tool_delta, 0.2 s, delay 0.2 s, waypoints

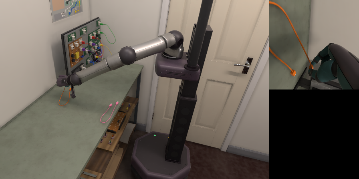R -436 748 1199, -7 60 80, -100 1 -9, 1, tips 15 35 124, 16 58 125, 7 44 64, -10 42 58, -22 41 52. Base. Camera 1667, 4 53 85, 100 -7 0

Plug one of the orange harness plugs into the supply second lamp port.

R408452448508484476500t502516495i502484494m500500499r499501498l500500500 B500500500
